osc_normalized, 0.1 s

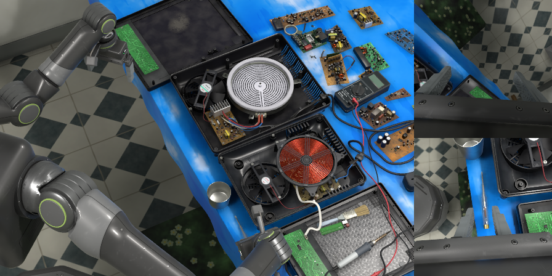R 315 -556 62, 40 36 -84, 68 -74 0, 31. L 598 -50 217, 0 0 -100, 0 100 0, 110. Camera -436 -741 1699, 51 20 -83, 34 -94 -2

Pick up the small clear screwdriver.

[0.000, 0.000, 0.000, 0.000, 0.000, 0.000, 0.43, 0.000, 0.000, 0.000, 0.000, 0.000, 0.000, -1.00]
